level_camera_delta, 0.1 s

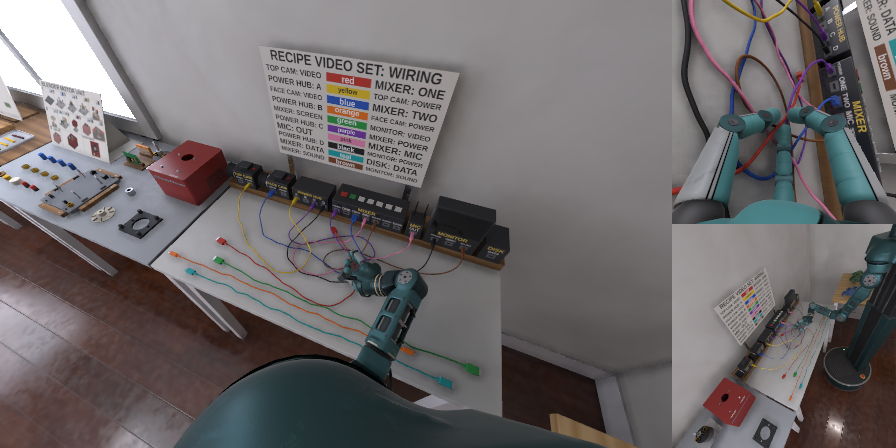R 52 701 442, -36 41 84, 71 -45 53, 12, tips 0 -14 153, 12 7 153, -13 7 152. Base. Head -18 50. Camera 734, 0 76 65, 100 0 0

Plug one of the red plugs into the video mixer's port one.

R500500500500500500493t500502500i497498499m502499500 B500500500
